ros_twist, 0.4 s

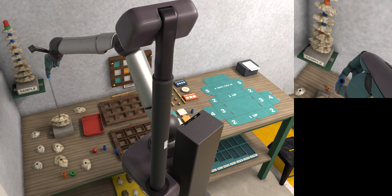R 708 178 407, 11 29 -95, 94 -35 0, 3, tips 15 34 124, 16 58 125, 7 45 62, -10 43 56, -22 42 50. Base. Camera -425 540 1152, 57 -52 -64, -67 -74 1

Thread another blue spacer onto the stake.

twist: {linear: {x: -0.001, y: -0.002, z: -0.003}, angular: {x: 0.00, y: 0.00, z: 0.00}}
gripper: {position: 0.000}
thumb: {thumb_x: 0.003, thumb_y: 0.002, thumb_z: 0.000}
index: {index_x: 0.000, index_y: 0.001, index_z: 0.002}
middle: {middle_x: 0.000, middle_y: 0.000, middle_z: 0.000}
ring: {ring_x: 0.000, ring_y: 0.000, ring_z: 0.000}
little: {little_x: 0.000, little_y: 0.000, little_z: 0.000}
cmd_vel: {linear: {x: 0.000, y: 0.000}, angular: {z: 0.000}}
